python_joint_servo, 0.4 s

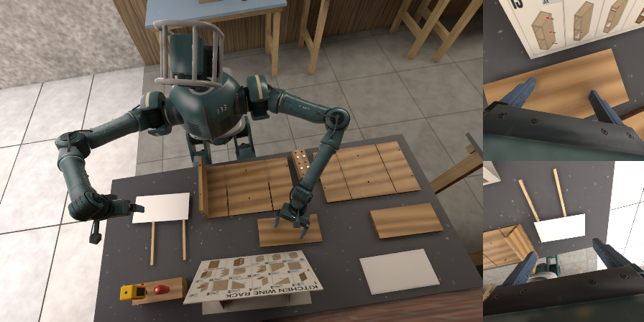R joints 122 49 -105 81 -64 115 34, 446 -319 309, -23 -1 -97, -1 -100 2, 108. L joints 98 56 -122 99 -96 37 13, 532 256 31, 39 -26 -88, -55 -84 0, 103. Torso joints 351. Base. Camera 763 111 1105, -49 -1 -87, 13 99 -8
right.servo_j([2.133, 0.854, -1.836, 1.409, -1.117, 2.001, 0.594])
right.gripper.move(0.108)
left.servo_j([1.711, 0.977, -2.123, 1.736, -1.683, 0.649, 0.235])
left.gripper.move(0.103)
torso.move(0.351)
base.move(0.000, 0.000, 0.000)

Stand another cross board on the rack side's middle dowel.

right.servo_j([2.131, 0.849, -1.836, 1.399, -1.117, 2.003, 0.590])
left.servo_j([1.685, 0.855, -2.117, 1.798, -1.833, 0.698, 0.496])
left.gripper.move(0.104)
